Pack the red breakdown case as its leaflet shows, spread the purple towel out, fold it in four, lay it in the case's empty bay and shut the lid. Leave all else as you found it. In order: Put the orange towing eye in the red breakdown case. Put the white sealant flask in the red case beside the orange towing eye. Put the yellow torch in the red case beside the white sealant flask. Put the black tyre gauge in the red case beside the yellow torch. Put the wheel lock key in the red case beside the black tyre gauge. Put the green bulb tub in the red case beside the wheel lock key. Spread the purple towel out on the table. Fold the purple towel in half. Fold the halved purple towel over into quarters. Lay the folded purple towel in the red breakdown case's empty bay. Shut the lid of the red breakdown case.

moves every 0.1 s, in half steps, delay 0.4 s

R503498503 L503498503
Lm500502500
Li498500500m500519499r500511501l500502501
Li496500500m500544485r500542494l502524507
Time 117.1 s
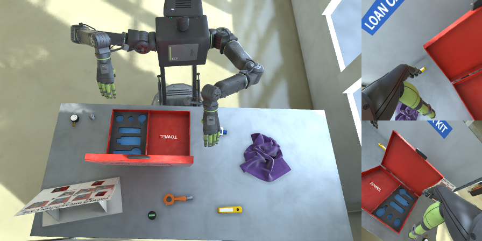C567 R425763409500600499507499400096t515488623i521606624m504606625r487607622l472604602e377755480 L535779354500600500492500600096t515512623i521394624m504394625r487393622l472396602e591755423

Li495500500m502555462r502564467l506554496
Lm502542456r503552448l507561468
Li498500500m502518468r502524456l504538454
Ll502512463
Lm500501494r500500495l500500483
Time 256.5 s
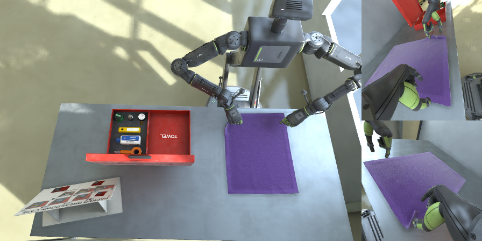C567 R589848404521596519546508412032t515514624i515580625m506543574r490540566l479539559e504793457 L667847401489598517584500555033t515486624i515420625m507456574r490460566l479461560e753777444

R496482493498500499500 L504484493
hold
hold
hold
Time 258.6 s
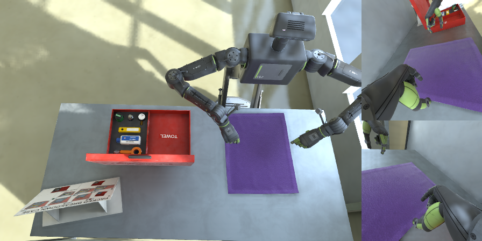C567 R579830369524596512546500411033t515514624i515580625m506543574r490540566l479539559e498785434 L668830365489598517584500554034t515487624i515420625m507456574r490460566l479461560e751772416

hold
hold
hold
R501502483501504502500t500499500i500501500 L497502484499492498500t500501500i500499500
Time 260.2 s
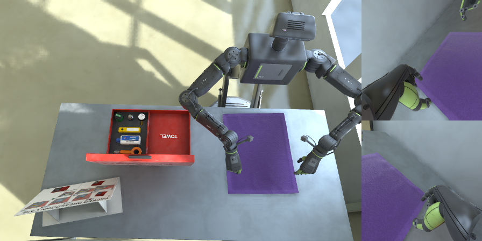C567 R579838326511599504518502402034t515513624i515581625m506543574r490540566l479539559e516794407 L665838324493600507539497592035t515487624i515419625m507456574r490460566l479461560e735771395

R502504456495512506500 L496506457496480495500
R500500479497506503500 L499502482497490497500
hold
hold
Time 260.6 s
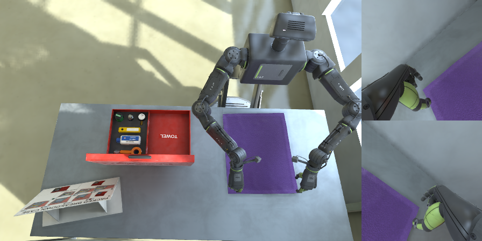C567 R579842304502600501503501400034t515513624i515581625m506543574r490540566l479539559e532794393 L663842303498600501508499600035t515487624i515419625m507456574r490460566l479461560e718773384

hold
L501498502
hold
R499508504 L501508502
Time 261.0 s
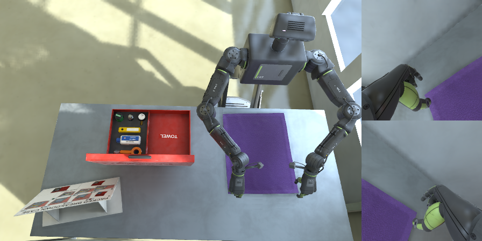C567 R579843300500600500499500400034t515513624i515581625m506543574r490540566l479539559e538793389 L662842299500600500501500600035t515487624i515419625m507456574r490460566l479461560e711775381

R500526506 L504530505
R500550506 L504552507e491526498
R502570506 L507572508e487534498
R502570508 L504572507501498502500
R502554506 L502556506
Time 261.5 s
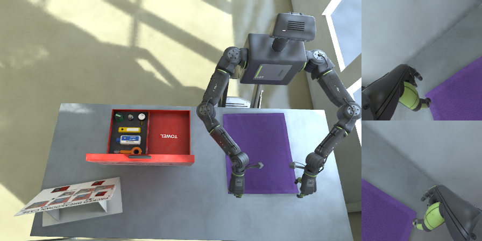C567 R579844300500600500499500400034t515513624i515581625m506543574r490540566l479539559e538794390 L663843299500600500501500600035t515487624i515419625m507456574r490460566l479461560e711775381

R500534506t500505500i500495500 L500532506500500500500t500495500i500505500
R498512509 L501514510
R497512511501500502500i500495500 L501514512i500505500
R498512509t500504500i500496500 L503514510t501496500i500505500
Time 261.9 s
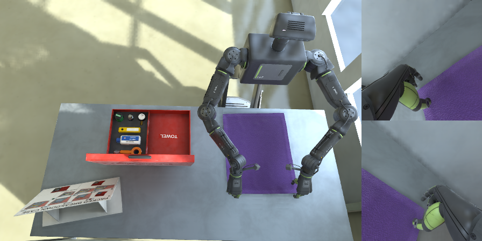C567 R579857301500600500499500400034t515513624i515581625m506543574r490540566l479539559e540800391 L664858300500600500501500600035t515487624i515419625m507456574r490460566l479461560e710782381

R498512509t500503500i500496500 L502514508t501497500i500505500
R498512509t500503500i500496500 L503514510t502497500i500505500
R498512509t501503500i500496500 L503514510t502497501i500505500
R496510509i500496500 L503512510t502497501i500505500
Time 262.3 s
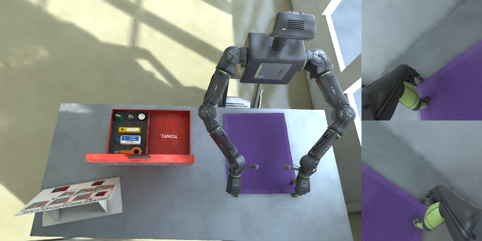C567 R580860302500600500499500400027t515517624i515576625m506543574r490540566l479539559e541801392 L663860301500600500501500600028t514483624i515424625m507456574r490460566l479461560e709784381

R496510509t501502501i500496500 L503514510i500505500
R498510509t500497501i500496500 L503514510t501497501i500505500
R498510509i500496500 L503514510t501497500i500505500
R498510509i500496500 L503514510t501497500i500506500
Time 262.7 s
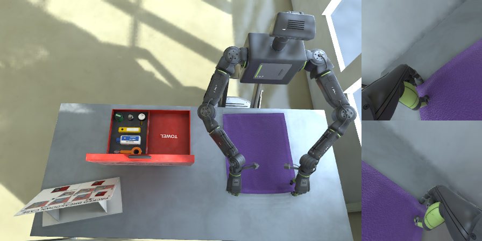C567 R580860303500600500499500400022t514521624i515572625m507543574r490540566l479539559e540802392 L663860302500600500501500600022t514480624i515428626m507456574r490460566l479461560e710784381

R499510511i500496500 L503514512t501497500i500506500
R499510513i500496500 L501514512i500506500
R498510513i500496500 L502514514t501497501i501507500
R498510513i500495500 L503514516t501497501i501508500
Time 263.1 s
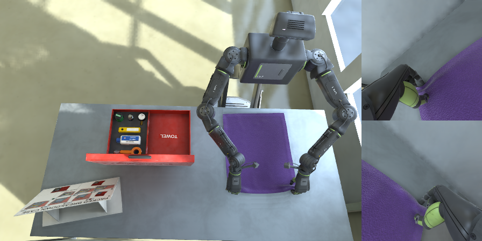C567 R580860304500600500499500400016t515524624i515567625m507543574r490540566l479539559e539802393 L663860303500600501501499600015t514475624i515435626m507456574r490460566l479461560e711784381

R498510513i500495500 L502514514t501497501i501509499
Ri501495500 Lt501497500i502510498
R498502507i501495500 L503506510t501496500i502511497
R499484504i501495500 L502488508t501496500
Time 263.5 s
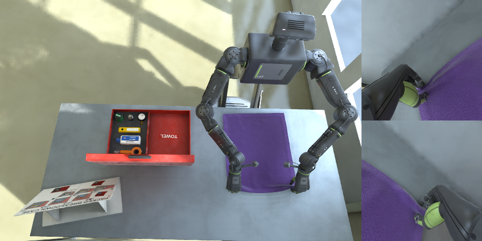C567 R580860305500600500499500400013t515525623i516563625m507543574r490540566l479539559e538802393 L663860304500600500501500600009t514471624i515439626m507456574r490460566l479461560e712784382

R500458500498498501500i500495500 L500460500498502501500i500503499e508474500
R498428492494496500500i500495499 L498430492494506500500t500494500
R497412488489494499500i500495499e484462494 L498412486490508501500t500493500
R499406484487492498500i501495499 L496406480488510501500t500492499
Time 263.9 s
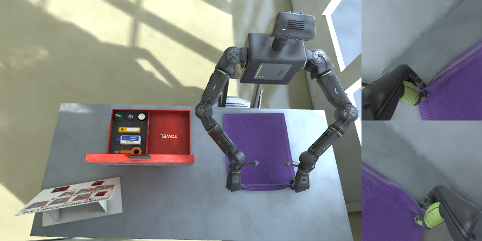C567 R580860307500600500499500400011t515524624i516557626m507543574r490540566l479539559e537802394 L664860305500600500501500600001t515467624i516445626m507456574r490460566l479461560e713784382

R499408482487490498500 L495406476488512501500t500491499
R498410480487490499500t500505500i500501500 L495410476488512501500t500491499
R498410480489490499500t501519496i502488495m500500498r500500499l500500499 L495408476488512501500t502483494i503516494m500500499r500500499l500500499e503462503
R498408480489490499500t500508500i499503501m499500500r500500501l500500501 L495408476488512501500t504471487i506529487m500500497r500500497l500500497e501464502
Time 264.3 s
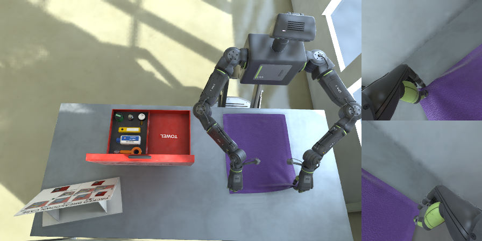C567 R579847304500600496502496400012t515519624i517551625m507543574r490540566l479539559e533797394 L663848303499600496505504600000t515466625i516445626m507456574r490460566l479461560e716777383

R497410482487492499500t500505500i499506502 L495408476486512502500t505462480i508538479e498468501
R499412482487492498500t500502501m500500501r500500501l500500501 L496412478488512501500t505462480m500500497r500500497l501500497e496470501
R500428485489492499500t500505501 L497426482490510501500m500500497r500500497l501499498
R501442487491494498500t500505500 L496440487492506502500m500500497l501499498
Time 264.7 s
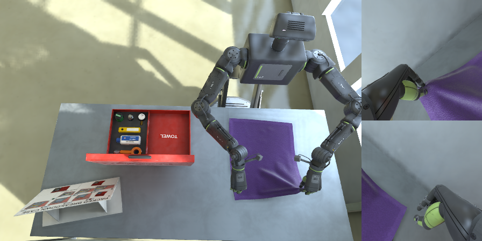C567 R579828299502599487509487401004t515525624i518544623m507543574r490540566l479539559e531790392 L662828297498599487514513598000t515462626i516444626m507456574r490460566l479461559e718769384

R500464494496496499500t500506500 L498464492494504502500m500500497r500500497l500500498
Rt500506500 Lm500500497l500500498
Rt500505500 L501496502m500500497r500499497l500500498
Rt500505500 Lm500500497l500499498
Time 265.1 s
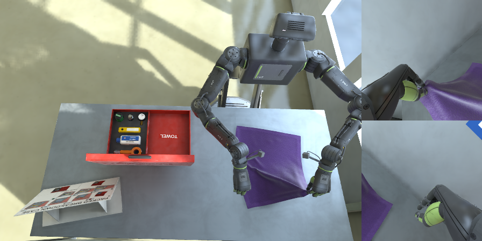C567 R579810294503598478515478404000t515531624i517550625m506543574r490540567l479539560e531783391 L661810292495598479522522595000t515462625i516446626m507456570r490460562l479460556e718762384

Rt500505500i500499500 Li508537479m500500497r500499498l500499498
Rt502515494i503485494m500500498r500500498l500500498 Lr499499498
Rt503528487i505472486m500500497r500500497l501500497 Lm500499498l500499499
Rt501509497i501492497m500500497r500500497 L501498504r499499499
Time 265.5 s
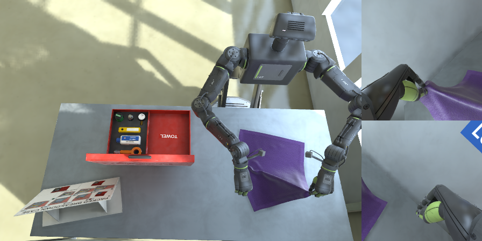C567 R579805293504597477517476404000t515538625i517551625m506543574r490540567l478539560e531781391 L661805290494597476523524594000t515462625i516446626m507456566r490460559l479460553e718761384

Rt501505499i499500500m500500497r500500497l501500497 Lr500498499
Rt502503499 L501498504
Rt501505498i501497499m500500498r500501498l500501498
R501496502
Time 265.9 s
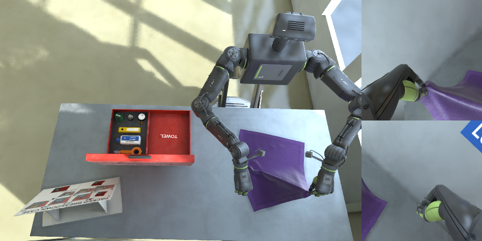C567 R579805293504597477517476404000t514540624i518548625m506543573r490540565l479539558e531781391 L661805290494597476523524594000t515462625i516446626m507456563r490458556l478459551e718761384

hold
hold
Rm500500499 L500498506 B501500500
Rt501504499 L499498513 B504500500
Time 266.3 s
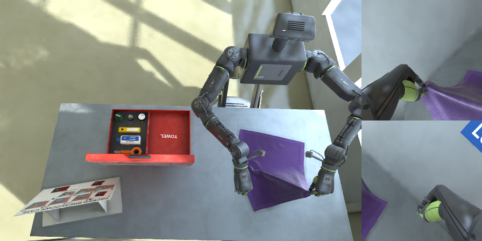C567 R579805293504597477517476404000t514540624i517551626m506543569r490541561l479540555e531781391 L661805290494597476523524594000t515462625i516446626m507455563r490457556l478458551e718761385

L501498516 B507500500
Ri501497499r499500499 L501498518 B509500500
R500500500 L500500521 B511500500
L501498525 B513500500
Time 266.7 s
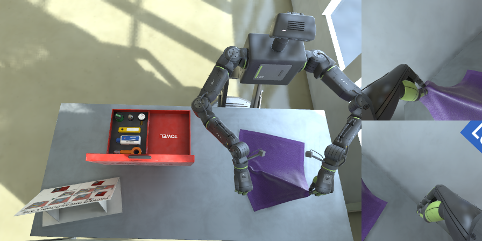C567 R579805293504597477517476404000t514541624i517551626m506543568r490541561l479540555e532781390 L661805291494597476523524594000t515462625i516446626m507455563r490457556l478458551e718761385

L502496529 B514500500
L501496531 B514500500
L501496533e513494509 B514500500
L499496532e514492511 B515500500
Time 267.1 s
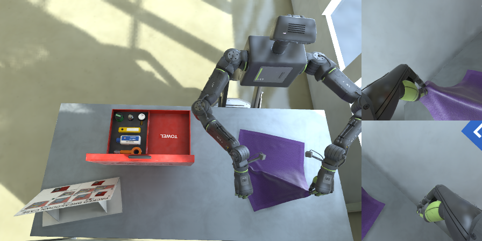C567 R578805288504597477517476404000t514541624i518552626m506543568r490541561l479540555e532781387 L661805290494597476523524594000t515462625i516446626m507455563r490457556l478458551e721761382

L501498531 B514500500
L501500527 B512500500
L500498523 B511500500
L500496521 B509500500
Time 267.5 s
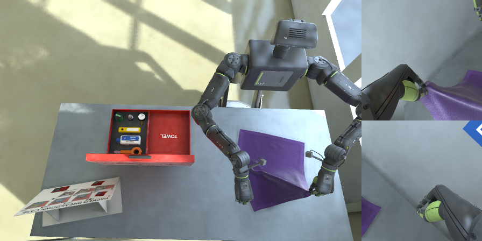C567 R578805282504597477517476404000t514541624i518552626m506543568r490541561l479540555e531781380 L661805290494597476523525594000t515462625i516446626m507455563r490457556l478458551e725760379

L501498516 B507500500
L501496510
L500496506
hold
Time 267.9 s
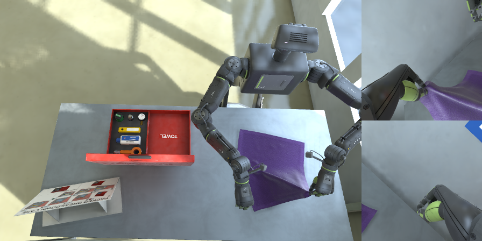C567 R578805277504597477517476404000t514541624i518552626m506543568r490541561l479540555e531781375 L661805290494597476523524594000t515462625i516446626m507455563r490457556l478458551e728760375

hold
hold
Rt501503499
Ri500497499
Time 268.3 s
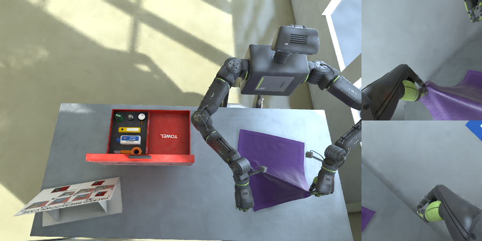C567 R578805276504597477517476404000t514541624i518552626m506543568r490541561l479540555e531781373 L661805290494597476523524594000t515462625i516446626m507455563r490457556l478458551e729760374

hold
Rt500503498
hold
hold
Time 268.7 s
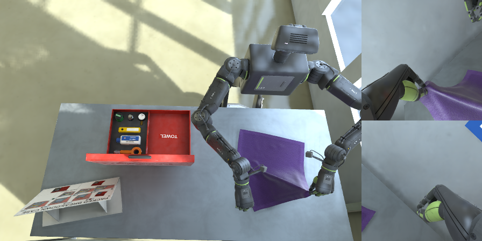C567 R578805276504597477517476404000t514540624i518552626m506543568r490541561l479540555e531781373 L661805290494597477523524594000t515462625i516446626m507455563r490457556l478458551e729760374

R511512503502500499500i501498499
R524526503506500498500t500494501i499507502m500500502r500500501l500499501
R533536505506502498500t500479501i498523502m500500504r500500503l500500502
R535538505506502498500t501471501i498527501m500500506r500500504l500500502
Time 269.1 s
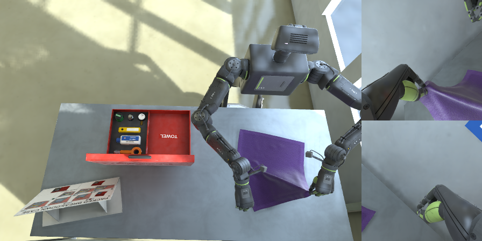C567 R578805276504597477517476404000t514540623i518551626m506543568r490541561l479540555e531781373 L661805290494597477523524594000t515462625i516446626m507455563r490457556l478458551e729760374

R535540506508500498500i498524498l500500502
R535538506508500498500r500500502l500500502
R535540506508502498500t500496500i499505499r500500502
R535540505508502498500
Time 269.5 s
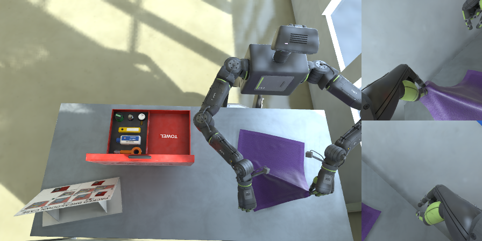C567 R583812276505598480516480403010t514529624i517565628m506543571r490541562l478540556e534783372 L661805290494597477523524594000t515462625i516446626m507455563r490457556l478458551e729760374

R535540505508502498500l501499501
R533540505508500498500t500501500
R535540506508500498500i499499500
R535540506508502498500t500501500
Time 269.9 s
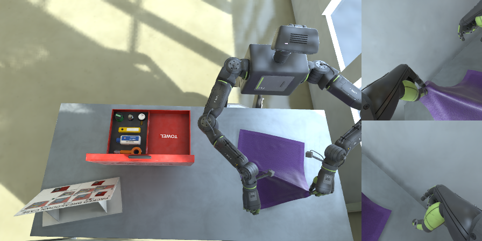C567 R591821277507599486515485402037t515511624i515583626m506543574r490541565l478540558e539787370 L661805290494597477523524594000t515462625i516446626m507455563r490457556l478458551e729760374

R535540505508502498500
R533540505506500498500
R533540505506500498500e537506491
R533538505508502498500
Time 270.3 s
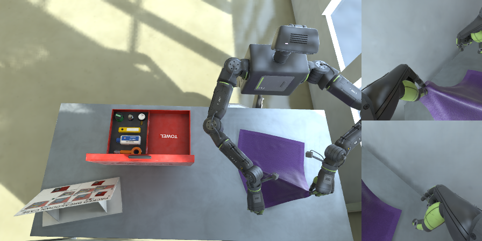C567 R599830277508599492514491401036t515511625i515582626m506543574r490541566l479539559e546790368 L661805290494597477523524594000t515462625i516446626m507455563r490457556l478458551e729760374

R530532504506502498500
R526530505506500498500
R514516504
hold
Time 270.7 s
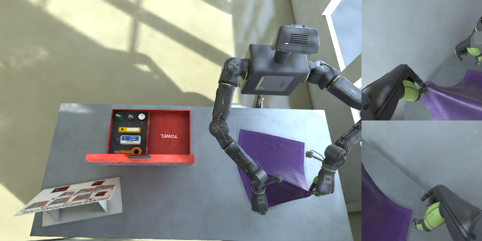C567 R607840278509600498513497401035t515512625i514581626m506543574r490541566l479539559e553793366 L661805290494597477523524594000t515462625i516446626m507455563r490457556l478458551e729760374

R497496503
hold
hold
hold
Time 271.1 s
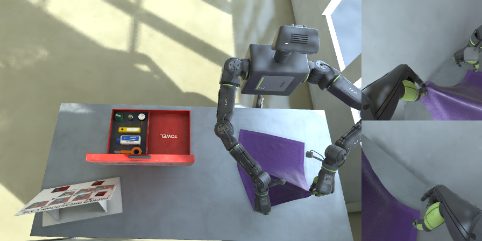C567 R612845278510599502513500401035t515512625i514581626m506543574r490541566l479539559e560795366 L661805290494597477523524594000t515462625i516446626m507455563r490457556l478458551e729760374

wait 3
R497496505
hold
R497498503
hold
R499502502
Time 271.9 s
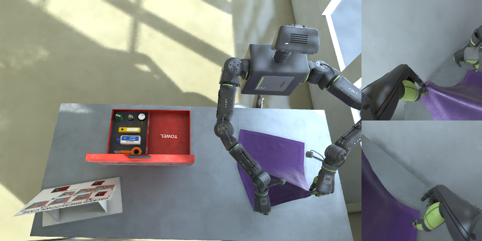C567 R612845278511599501513500401035t515512625i514581626m506543574r490541566l479539559e560795366 L661805290494597477523524594000t515462625i516446626m507455563r490457556l478458551e729760374

R499518502500498500500
R499536502500494500500
R499556504498490501500
R497566505498490501500
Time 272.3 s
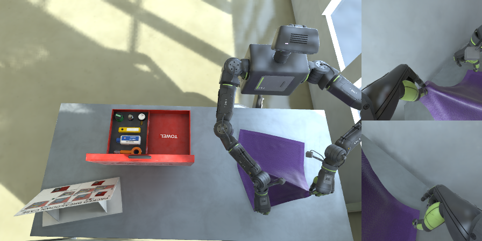C567 R611845279511599501513500401035t515512625i514581626m506543574r490541566l479539559e559795366 L661805290494597477523524594000t515462625i516446626m507455563r490457556l478458551e729760374

R497556503500494500500
R499538502
R499518504
Rt501503500
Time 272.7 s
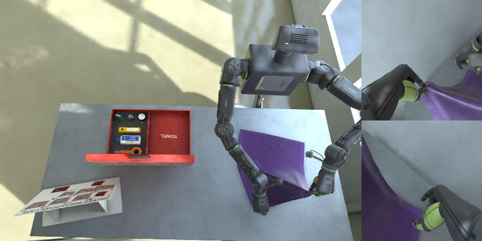C567 R611853279510599502517500401035t515512625i514581626m506543574r490541566l479539559e561798367 L661805290494597477523524594000t515462625i516446626m507455563r490457556l478458551e729760374

hold
hold
Rt501502500
R497516505i500499499
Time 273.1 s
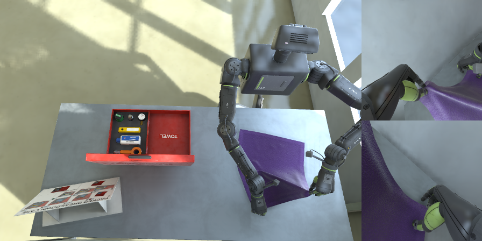C567 R611860279510599502520500402036t514511624i514581626m506543574r490541566l479539559e565801367 L661805291494597476523524594000t515462625i516446626m507455563r490457556l478458551e729760374

R498516507t501506500i501495499
R497516511
R496516514i501495500
R495516512t501505501i500496501
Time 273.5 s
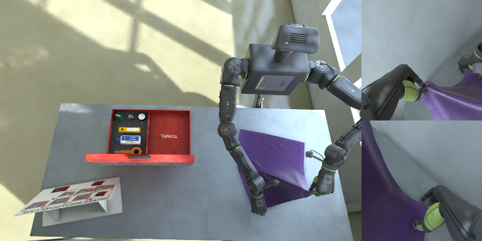C567 R611860278510599503520501402036t515511624i514581626m506543574r490541566l479539559e565801367 L661805290494597477523524594000t515462625i516446626m507455563r490457556l478458551e728760374

R497516511t501504501i500496501
R497516511i500496500
R496516509t501504500i500494499
R495518510t501504500i499494499
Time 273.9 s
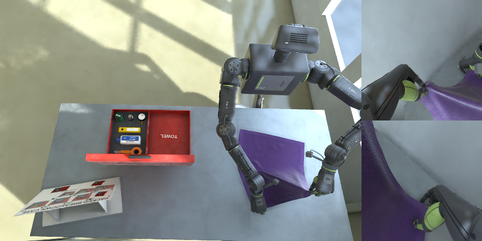C567 R611860280510599503520501402029t514515624i515576625m506543574r490541566l479539559e564801368 L661805291494597476523524594000t515462625i516446626m507455563r490457556l478458551e728760374

R495516510
R496516509i500496500
R496516509t500503501i500496501
R497516511t501503501
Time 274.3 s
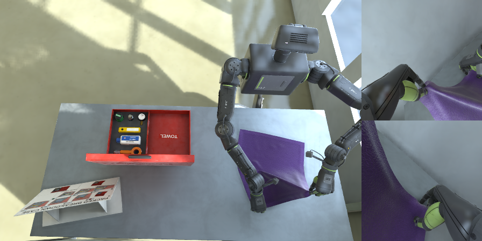C567 R611860281510599503520501402023t514519624i515570625m506543574r490541566l479539559e562802368 L661805291494597476523524594000t515462625i516446626m507455563r490457556l478458551e728760374

R497516511i501495500
Rt501503501i501493500
R495518510t501503501i501493500
R495518512t501504501i500494500
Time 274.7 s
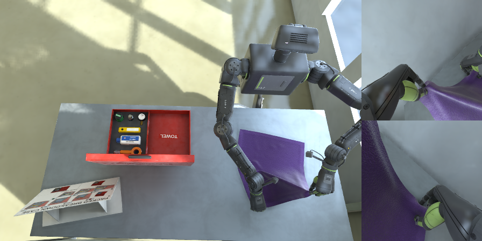C567 R611860282510599502520500402017t514523624i515566626m506543574r490541566l479539559e561802368 L661805290494597476523524594000t515462625i516446626m507455563r490457556l478458551e728760374

R496518514t501505500i501493499
R496518516t501505500i501493499
R496518514t501504500
Rt501503500
